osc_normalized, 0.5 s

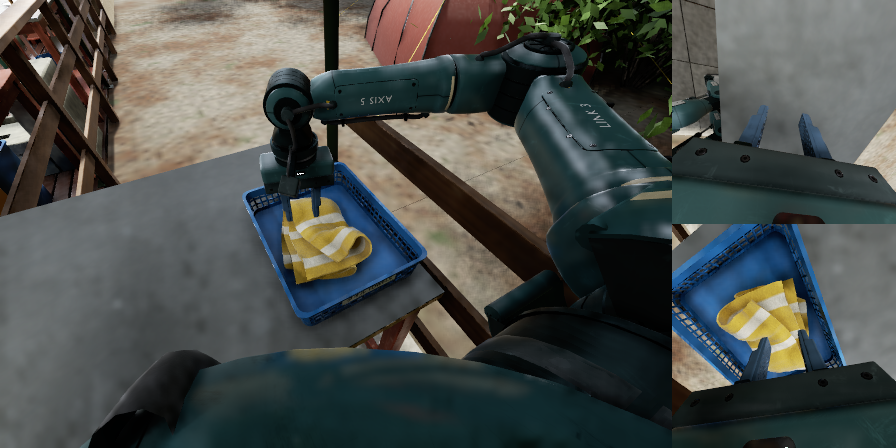R 448 -150 937, 1 1 -100, 25 97 1, 39. L 375 398 1014, 18 -1 -98, 98 0 18, 44. Base. Head -28 48. Camera 99 -37 1302, 59 -31 -74, -47 -88 0

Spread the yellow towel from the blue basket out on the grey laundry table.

[-0.070, 0.057, -0.095, 0.026, -0.049, -0.521, 0.29, 0.000, 0.000, 0.000, 0.000, 0.000, 0.000, 0.20, 0.000, 0.000, 0.000, 0.000, 0.000]
